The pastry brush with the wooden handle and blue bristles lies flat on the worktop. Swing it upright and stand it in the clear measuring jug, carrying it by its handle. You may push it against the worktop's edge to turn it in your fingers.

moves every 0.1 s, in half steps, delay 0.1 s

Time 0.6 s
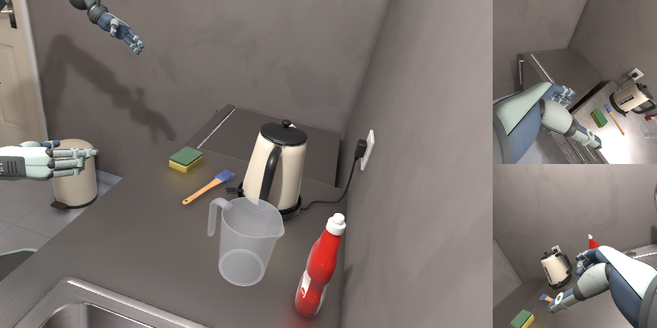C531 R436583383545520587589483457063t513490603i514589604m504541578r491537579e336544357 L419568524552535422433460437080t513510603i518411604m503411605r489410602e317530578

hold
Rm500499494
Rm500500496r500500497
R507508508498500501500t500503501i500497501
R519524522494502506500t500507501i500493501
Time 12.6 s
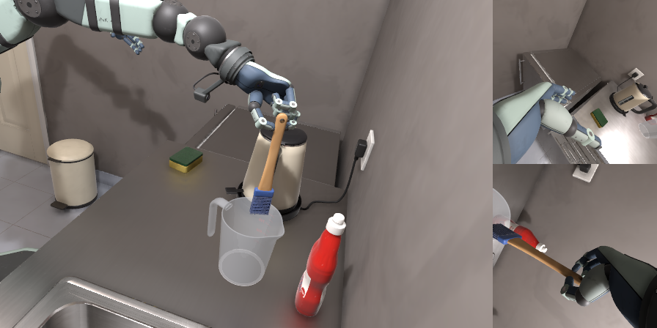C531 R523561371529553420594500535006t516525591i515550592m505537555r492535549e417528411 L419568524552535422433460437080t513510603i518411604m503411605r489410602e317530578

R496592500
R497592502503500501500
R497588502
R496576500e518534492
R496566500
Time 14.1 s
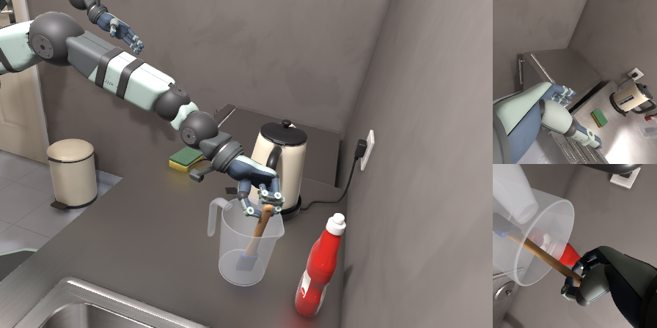C531 R526597363529553420594500534006t515525590i515551592m505537555r492535549e425545406 L419568524552535422433460437080t513510603i518411604m503411605r489410602e317530578

R497500502t501499500m500500499r500500499
Rt500498500i500501500
Rt500498500i500501500
Rt500497500i500504500m500500501r500500501
Rt499495500i499507499m500500504r500499504
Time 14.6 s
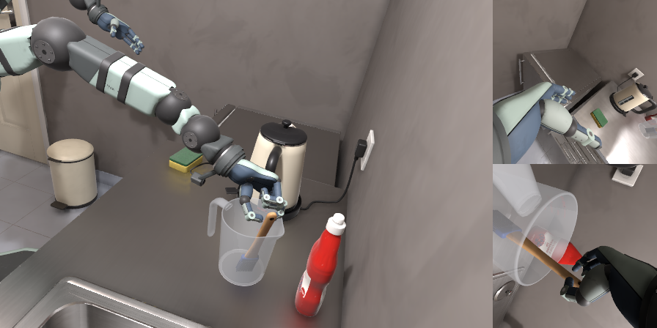C531 R527597363529553420594500534009t515523590i515552592m505537555r492535549e425545406 L419568524552535422433460437080t513510603i518411604m503411605r489410602e317530578

Rt499497500m500500505
Rm500500505r500499504
Rm500500504r500499503
hold
Rr500500502
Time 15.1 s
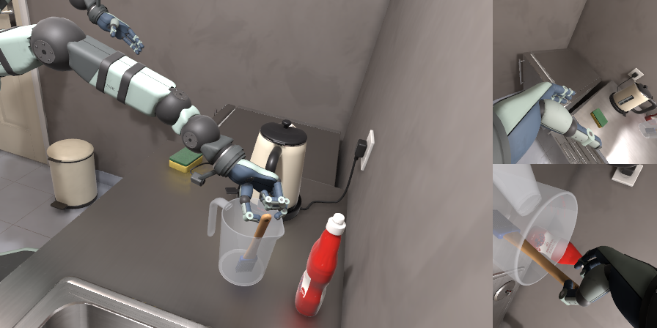C531 R527597363529553420594500534016t514520590i514559591m505537561r492533554e425545406 L419568524552535422433460437080t513510603i518411604m503411605r489410602e317530578

hold
hold
R490488515t499497500i499504500
R485478531t500498500i500502500
R477458554t499495500i499505500
R471440567t498493500i499507500
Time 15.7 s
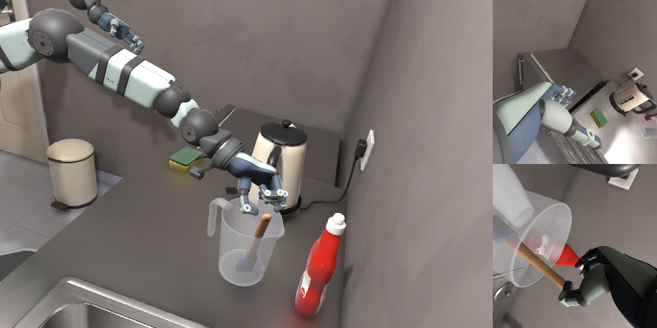C531 R525593369529553421594500534020t514517590i514562591m505537562r492534556e423539408 L419568523552535422433460437080t513510603i518411604m503411605r489410602e317530578

R470426569t499491501i499509501
R471424564
R479436548t500496501
R484452534
R491474517
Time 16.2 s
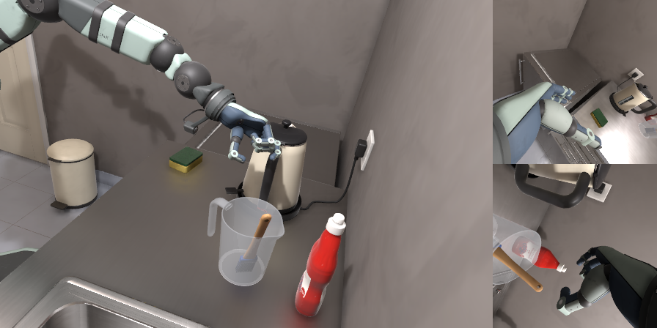C531 R519577384529553421594500535033t512508592i513570592m505537562r492534556e416525415 L419568524552535422433460437080t513510603i518411604m503411605r489410602e317530578

hold
R497498499
R497498499499500498500
hold
hold
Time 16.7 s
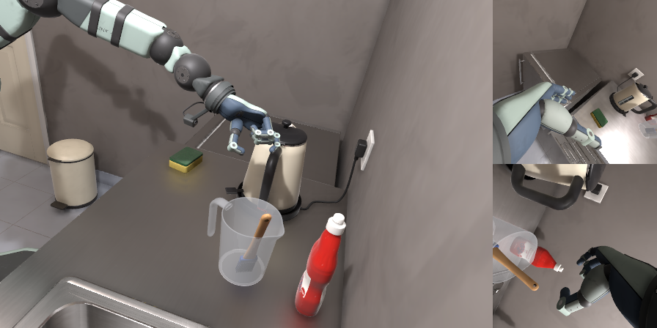C531 R519576385529553420594500534033t512508592i513570592m505537562r492534556e415525416 L419568524552535422433460437080t513510603i518411604m503411605r489410602e317530578

hold
hold
hold
hold
hold
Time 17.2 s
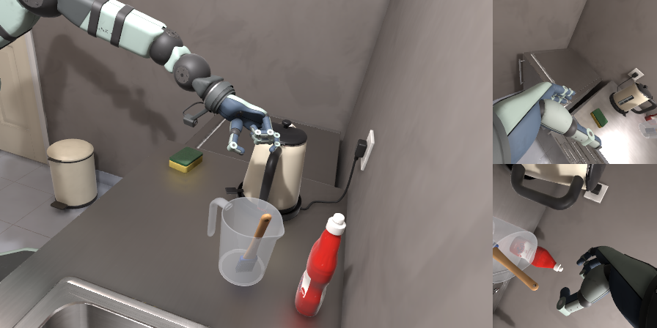C531 R519576385529553420594500535033t512508592i513570592m505537562r492534556e415525416 L419568524552535422433460437080t513510603i518411604m503411605r489410602e317530578

hold
hold
hold
hold
hold
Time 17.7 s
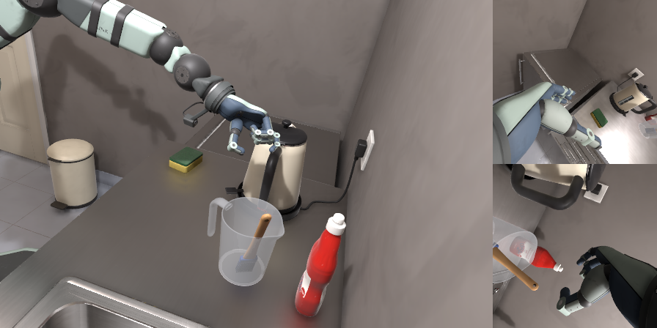C531 R519576385529553420594500535033t512508592i513570592m505537562r492534556e415525416 L419568524552535422433460437080t513510603i518411604m503411605r489410602e317530578

done
